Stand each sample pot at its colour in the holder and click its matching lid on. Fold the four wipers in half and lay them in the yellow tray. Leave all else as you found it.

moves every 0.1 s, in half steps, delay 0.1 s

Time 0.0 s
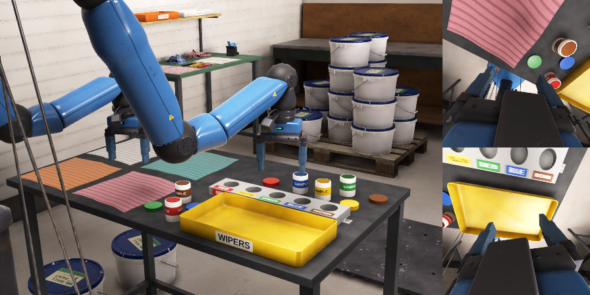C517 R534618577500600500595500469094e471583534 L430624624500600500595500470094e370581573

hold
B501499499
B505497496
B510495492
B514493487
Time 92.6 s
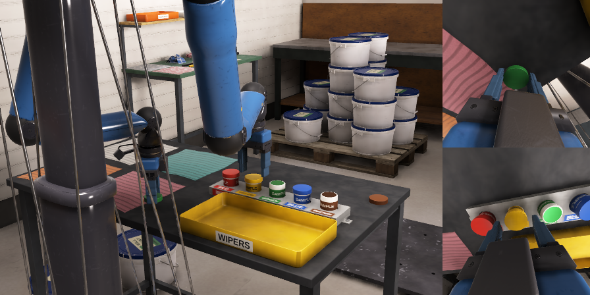C517 R520638632500600500580500439066e498587555 L447649617500600500496500400051e376584579

R558478491 L523436499500494500500
R566494491 L545450503500486500500
R568500490 L563472503500482502500
R568500490 L574490501500478502500
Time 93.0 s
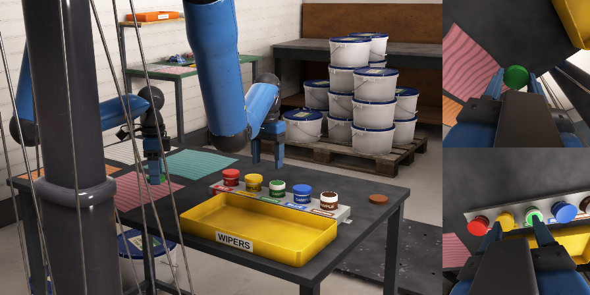C517 R532633630500600500580500439066e502586556 L451635617500600501501500400051e379586582

R568500490 L578498502498476500500
R567500487 L578498502499476498500
R567498487 L576496502500476498500
R566498489 L576496502500476500500
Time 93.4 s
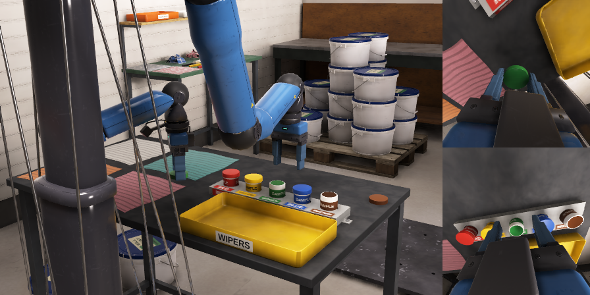C517 R545633628500600500580500439066e508584558 L466634617500600500517500401051e394590591

R566500489 L578498502500478500500
R568500490 L578498502500478498500
R568500490 L576496502500476498500
R566498489 L576496502500476500500
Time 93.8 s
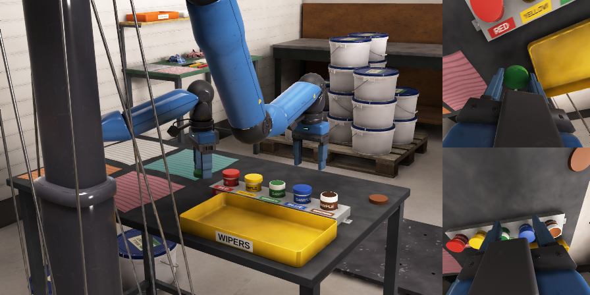C517 R562633625500600500580500439066e515582561 L485634618500600500536500407051e410591596

R566498489 L576496502500476500500
R566500489 L576496502500476498500
R567500487 L576496502499478498500
R569498488 L576496502498478500500
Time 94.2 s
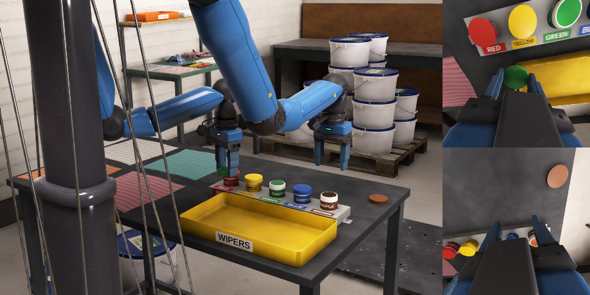C517 R577633623500600500580500439066e523578564 L502633618499600500553501415051e426588600

R566498489 L576498502500476500500
R566498489 L576498502500476498500
R566498489 L576496502500476498500
R566498489 L576496502500478498500
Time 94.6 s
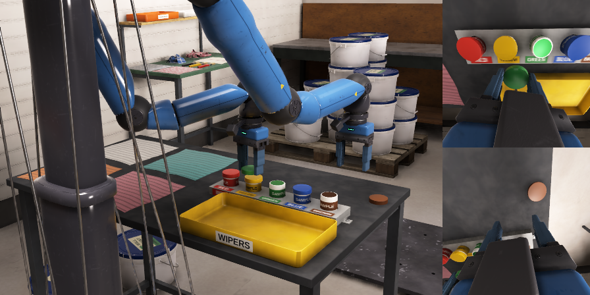C517 R592633620500600500580500439066e533572567 L519633619499600500567500426051e441583602

R562498490 L569500502500480498500
R553498492 L557504501500480500500
R541498493 L535510500
R526498496 L512514501
